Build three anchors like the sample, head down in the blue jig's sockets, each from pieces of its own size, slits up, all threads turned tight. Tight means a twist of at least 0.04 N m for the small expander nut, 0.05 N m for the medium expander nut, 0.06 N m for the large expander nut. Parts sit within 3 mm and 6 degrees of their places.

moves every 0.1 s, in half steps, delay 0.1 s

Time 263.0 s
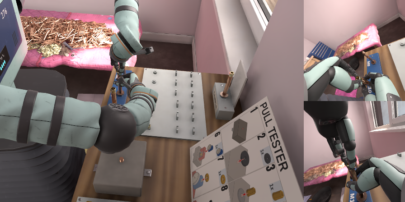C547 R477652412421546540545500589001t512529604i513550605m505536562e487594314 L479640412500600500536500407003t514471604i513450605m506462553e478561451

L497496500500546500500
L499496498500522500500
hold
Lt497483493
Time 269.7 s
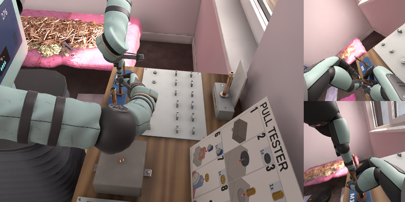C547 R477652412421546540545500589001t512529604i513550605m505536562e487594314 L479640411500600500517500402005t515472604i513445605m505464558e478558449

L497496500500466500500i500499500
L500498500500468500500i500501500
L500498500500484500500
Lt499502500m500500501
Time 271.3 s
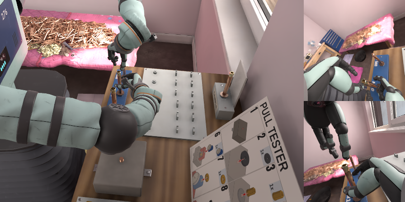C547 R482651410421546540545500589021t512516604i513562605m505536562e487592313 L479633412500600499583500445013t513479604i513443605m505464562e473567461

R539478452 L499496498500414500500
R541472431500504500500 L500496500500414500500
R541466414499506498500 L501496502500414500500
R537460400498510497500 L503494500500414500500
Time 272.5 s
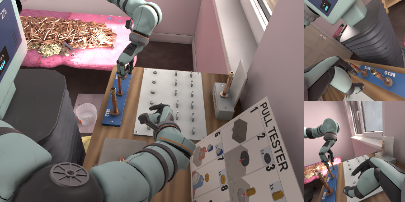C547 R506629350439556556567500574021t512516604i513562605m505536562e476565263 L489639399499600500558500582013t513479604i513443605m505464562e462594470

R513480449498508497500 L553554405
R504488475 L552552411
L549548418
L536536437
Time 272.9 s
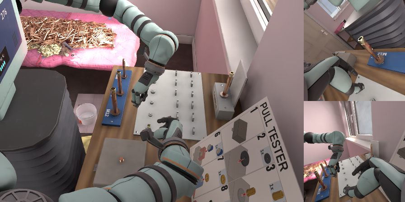C547 R509626341442558558571500571021t512516604i513562605m505536562e473562259 L502652379499600500557501582013t513479604i513443605m505464562e472600448

L523522456
L511510477
hold
hold
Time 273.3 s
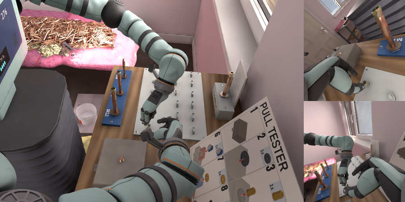C547 R509626340442557558571500571021t512516604i513562605m505536562e473562259 L507657371499600500557500582013t513479604i513443605m505464562e474600440

hold
hold
R498498501
R500498503
L498496504
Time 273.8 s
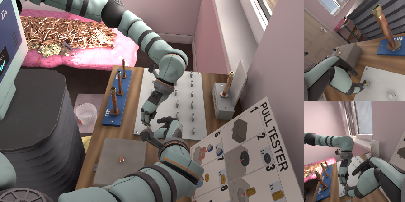C547 R509626341442557558571500571021t512516604i513562605m505536562e473562259 L507657371500600500557500582013t513479604i513443605m505464562e474600441

hold
hold
hold
L498502501
L498510501
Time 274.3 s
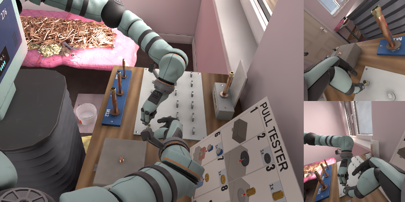C547 R509626341442557558571500571021t512516604i513562605m505536562e473562259 L507657371500600500557500582013t513479604i513443605m505464562e474600441

L497518502
L497524502
L497524502
L497520502
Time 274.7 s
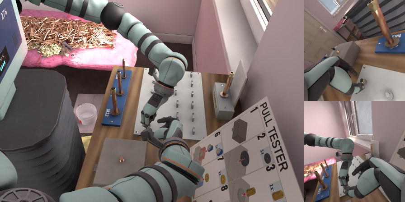C547 R509626341442557558571500571021t512516604i513562605m505536562e473562259 L507661371500600500558500582013t513479604i513443605m505464562e473603439

L498512501
L498502501
hold
hold
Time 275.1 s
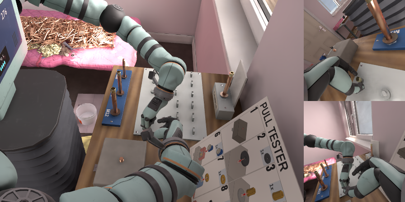C547 R509626341442557558571500571021t512516604i513562605m505536562e473562259 L507664371500600500557500582013t513479604i513443605m505464562e473604439

Lt500497500i500502500
Lt500495500i500505500
Lt500495500
Lt500495500i500505500
L497498502t500496500i500505500
Lt500496500i500505500
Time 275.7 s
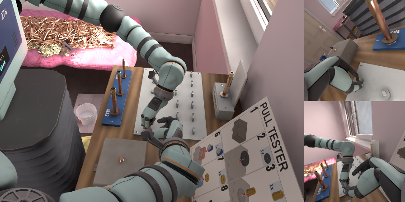C547 R509626341442557558571500571021t512516604i513562605m505536562e473562259 L507664371500600500557500582005t513473604i513448605m505464562e473604439

Lt500496500i501505500
Lt500499499i500502499
Lt500495498i501506498
Lt501491496i502509496m500500497
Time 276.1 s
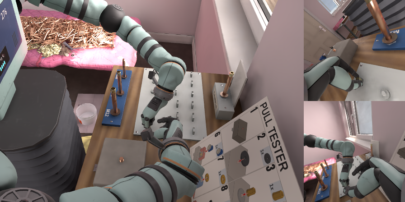C547 R509626341442557558571500571021t512516604i513562605m505536562e473562259 L507664371500600500557500582002t513472605i513451606m505464562e473604439

Lt501489496i502510496
L498494501
L498490501t501490497m500500497
L498482501
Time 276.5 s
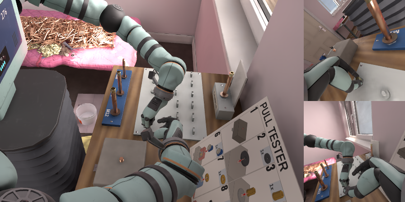C547 R509626341442557558571500571021t512516604i513562605m505536562e473562259 L507664371500600500557500582000t513470604i514452605m505464559e473603439

L497476502i501509497m500500497
L497478502
L498482501m500500497
hold
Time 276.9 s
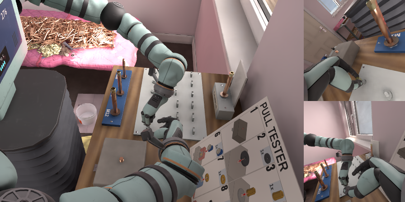C547 R509626341442557558571500571021t512516604i513562605m505536562e473562259 L507660371500600500557500582000t513470604i514451605m505463556e473601440

hold
L497496502
Lm500499499
L495496503500498500500
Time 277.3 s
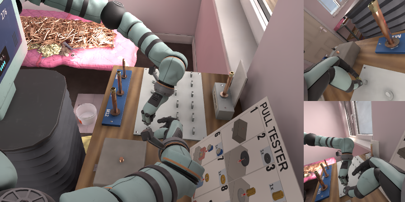C547 R509626341442557558571500571021t512516604i513562605m505536562e473562259 L507659371500600500557500582000t513470604i514451605m506463554e473601440

L492492516500492500500
L486486535500482500500e481514548
L475478562498470501500
L465470584500460503500
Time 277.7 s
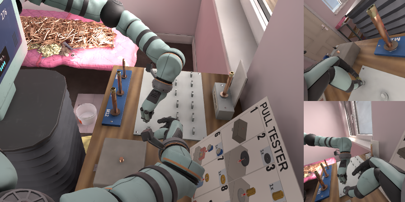C547 R509627341442557558571500571021t512516604i513562605m505536562e473562259 L505657376500600500549500587000t513470604i514451605m506462553e469604452

L460466598500452503500
L457464602498448504500
L457464602498448504500
L459464604501448504500
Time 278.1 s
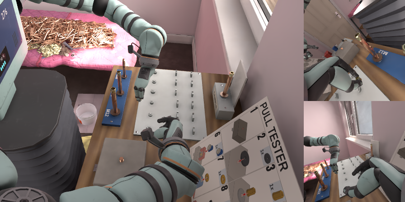C547 R509626341442558558571500571021t512516604i513562605m505536562e473562259 L496650398499600499514501599000t513470604i514451605m506462553e451603477

L459464604501448504500
L459464604500448503500
L459464601500450503500
L460466598501452504500
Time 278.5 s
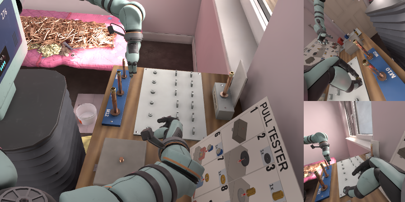C547 R509626341442557558571500571021t512516604i513562605m505536562e473562259 L488643420498600498475502597000t513470604i514451605m506462553e428595494

L467476581500460503500
L476488559500470503500
L487498534500482503500
L494502512
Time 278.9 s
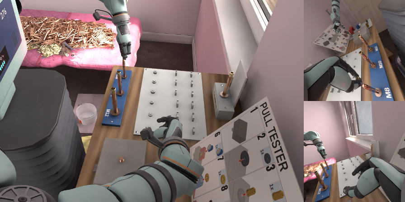C547 R509626341442558558571500571021t512516604i513562605m505536562e473562259 L481639436496600496450501586000t513470604i514451605m506462553e414585500

L497502502
Lt502491497
hold
hold
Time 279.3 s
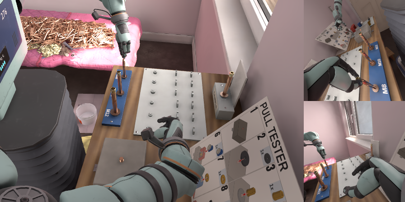C547 R509626341442558558571500571021t512516604i513562605m505536562e473562259 L481639437496600496449501586001t513470604i514451605m506462553e413585500

hold
hold
L499496498500498500500
hold
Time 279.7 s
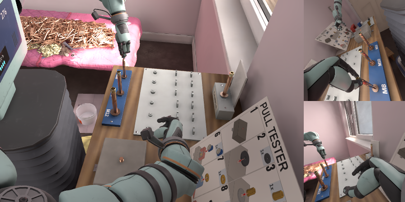C547 R509626341442558558571500571021t512516604i513562605m505536562e473562259 L481639437496600496448501586001t514470604i514451605m506462553e413585500

hold
hold
R494502516500498500500 L499500498502500499500
R492508537501496502500
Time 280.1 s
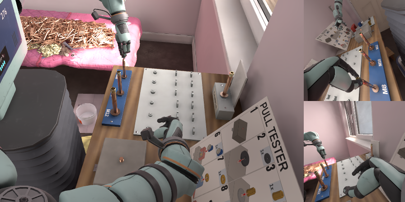C547 R509627343442558557570500571021t512516604i513562605m505536562e474563260 L481639436496600497448501585001t514470604i514451605m506462553e413586500

R487516564502494503500 L497502500500500497500
R483522586502490503500 L497504500502500496500
R482524602502488503500 L497504500
R481526607502488503500 L498502501502500499500
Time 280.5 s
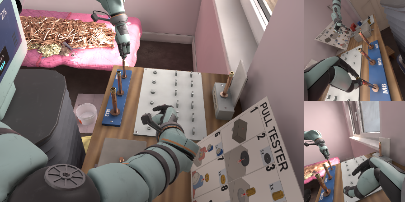C547 R506632360436555554565501576021t512516604i513562605m505536562e482569271 L481641436498600498448501585001t514470604i514451605m506462553e413586500

R478526610503490505500 L498502501
R478528610503490505500 L499500498500502500500
R478528607504488502500 L498498497500508500500
R479526608504488502500 L499498498499518498500
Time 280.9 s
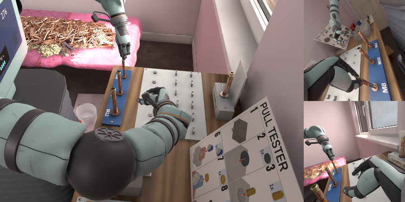C547 R501638384429551549557501582021t512516604i513562605m505536562e489578291 L481641436498600498450500587001t514470604i513451605m506462553e413586500

R479526608502490503500 L499498498500534500500
R479528608502490503500 L497498500500550500500
R481528607505490504500 L499498498500572500500
R479528604505490504500 L498498497502590499500
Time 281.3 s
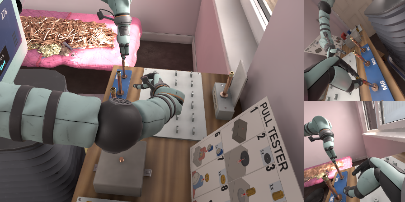C547 R497645408423547543549501587021t512516604i513562605m505536562e489588315 L481641437498600499486501599000t514470604i513451605m506462553e420587498

R474526597502492503500 L499498496502600499500
R470526588 L500498497500602500500
R465522572502500499500 L498496497500600500500
R460518558502500499500e456536559 L498496497502600499500
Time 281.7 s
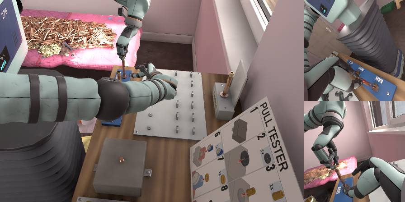C547 R491651428420545540545500589021t512516604i513562605m505536562e480596337 L481641436498600500558501581000t514470604i513451605m506462553e438586492

R461512542e467530536 L498498497502600499500t500491497i502510496
R463508527e480520517 L499498496502602499500
R464504518e489512505 L500498497502602499500
R466502514 L499498498502600499500
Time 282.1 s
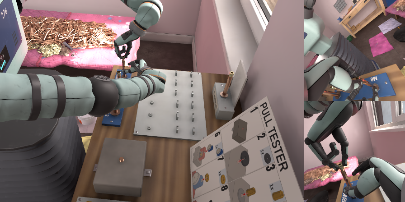C547 R483654436420545540545500589021t512516604i513562605m505536562e475601342 L481641436499600501598501518000t514470604i514452605m506462553e454579484

R475502510 L499498498502600499500
R482500506 L499498498502600499500
L499498498502602499500
R496496498 L498498497500600500500
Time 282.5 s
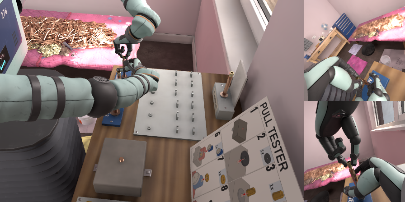C547 R479655438421545540545500589021t512516604i513562605m505536562e474602342 L481642436501600502583500445000t514470604i514452605m506462553e463569475

L498498497500600500500
L497496500500600500500
L497498500500600500500
L498498497500598500500e499470496
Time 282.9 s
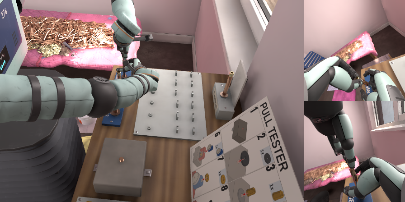C547 R479655438420545540545500589021t512516604i513562605m505536562e474602342 L481642437502600501521500402000t514470604i514452605m506462553e467560471

L498498497500598500500
L497498500500594500500
L497496500500572500500
L498498497502546499500
